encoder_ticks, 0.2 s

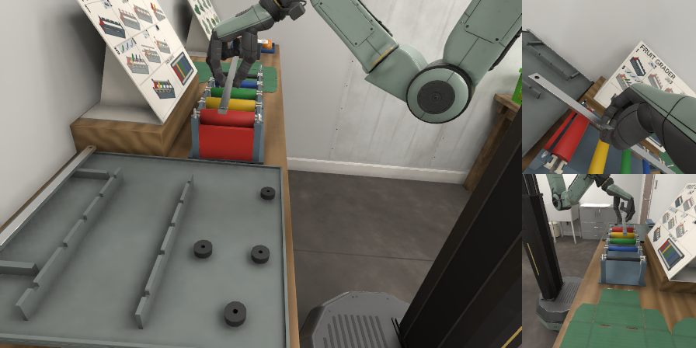R joints 35 6 118 21 -86 -29, 539 -214 1036, 9 -4 -100, 100 -1 9, 10, tips 19 40 149, 31 69 150, 8 70 150, -14 52 67. Torso joints 781. Base. Camera 485 516 1268, -4 -83 -55, -100 0 8
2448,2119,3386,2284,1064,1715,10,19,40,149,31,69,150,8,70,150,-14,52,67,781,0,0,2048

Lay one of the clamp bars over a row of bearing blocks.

2543,2119,3370,2334,1044,1633,0,22,67,139,29,56,145,7,56,144,-13,52,67,781,0,0,2048
